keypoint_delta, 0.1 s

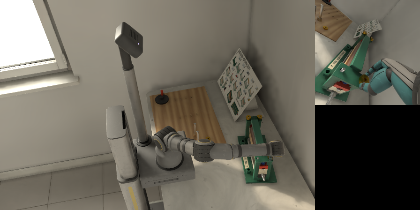R 404 1346 1025, 0 100 0, 33 0 95, 10, tips 12 24 104, 13 55 105, 6 37 54. Base. Camera 2283, -8 67 73, 99 12 0

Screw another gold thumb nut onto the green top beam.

R501500500502501509497501491t507539478i509460474m500501499 B500500500
